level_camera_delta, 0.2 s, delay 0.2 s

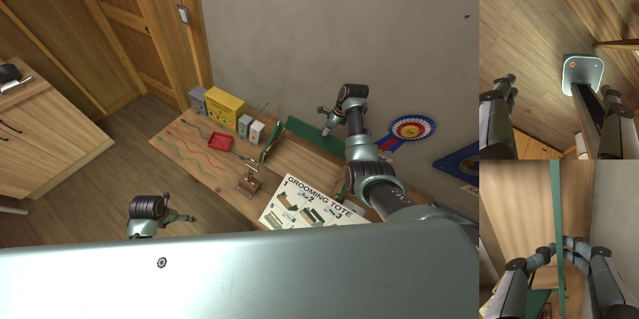R 405 620 497, 2 100 4, 59 -4 80, 3, tips 0 -10 145, 12 10 146, -12 10 146. L -267 713 115, 0 100 0, 100 0 6, 126, tips 0 75 145, 12 -74 147, -12 -74 147. Base. Camera 807, 0 87 50, 100 0 0

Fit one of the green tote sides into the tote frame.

R500550500500500500497t500520489i500482491m500483492 L500500500500500500500 B500500500
